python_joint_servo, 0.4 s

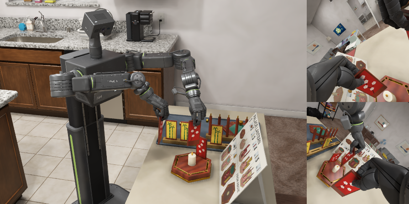R joints 117 38 -107 108 82 -53 46, 539 -62 304, 4 2 -100, 87 50 4, 1, tips 12 32 105, 17 46 105, 4 46 105, -8 34 56, -18 33 50. L joints 98 31 -96 84 80 -49 26, 638 56 260, 8 -7 -99, -83 55 -11, 2, tips 13 -30 104, 18 -45 106, 4 -44 106, -8 -34 56, -18 -33 50. Torso joints 771. Base. Camera 1354 -1024 979, -60 67 -43, 75 66 -2
right.servo_j([2.040, 0.662, -1.875, 1.881, 1.434, -0.932, 0.809])
right.gripper.move(0.001)
right.move_thumb(0.012, 0.032, 0.105)
right.move_index(0.017, 0.046, 0.105)
right.move_middle(0.004, 0.046, 0.105)
right.move_ring(-0.008, 0.034, 0.056)
right.move_little(-0.018, 0.033, 0.050)
left.servo_j([1.711, 0.545, -1.667, 1.468, 1.398, -0.853, 0.450])
left.gripper.move(0.002)
left.move_thumb(0.013, -0.030, 0.104)
left.move_index(0.018, -0.045, 0.106)
left.move_middle(0.004, -0.044, 0.106)
left.move_ring(-0.008, -0.034, 0.056)
left.move_little(-0.018, -0.033, 0.050)
torso.move(0.771)
base.move(0.000, 0.000, 0.000)

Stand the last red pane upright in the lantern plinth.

right.servo_j([2.040, 0.661, -1.875, 1.882, 1.434, -0.932, 0.811])
right.gripper.move(0.000)
right.move_thumb(0.012, 0.045, 0.100)
right.move_index(0.017, 0.041, 0.103)
right.move_middle(0.004, 0.039, 0.103)
left.servo_j([1.536, 0.352, -1.668, 1.157, 1.347, -0.665, 0.325])
left.gripper.move(0.000)
left.move_thumb(0.012, -0.042, 0.100)
left.move_index(0.018, -0.040, 0.104)
left.move_middle(0.004, -0.039, 0.103)
